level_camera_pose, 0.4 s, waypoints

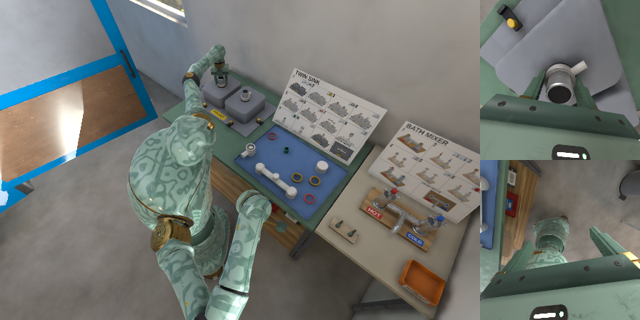R 21 775 235, 0 100 0, -10 0 -100, 110. L -145 945 1254, 0 100 0, 100 0 -1, 55. Base. Camera 1067, -2 83 56, 100 3 0
R505694309500600500490500400110 L464736564500600500600500499055 B500500500

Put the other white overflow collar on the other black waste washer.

L464736564500600500600500499066
